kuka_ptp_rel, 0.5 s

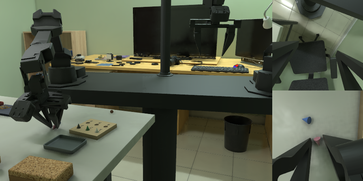R joints 22 52 56 7 89 22, 513 -256 13, -31 1 -95, 3 100 0, 21. L joints 46 1 97 3 83 49, 300 205 215, -5 -3 -100, -6 100 -3, 66. Camera 1140 148 300, -94 -22 -25, -22 97 -2

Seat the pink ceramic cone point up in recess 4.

R: PTP_REL {A1 -0.07, A2 0.06, A3 -0.01, A4 -0.14, A5 0.03, A6 0.02}
R: GRIP(9.0)
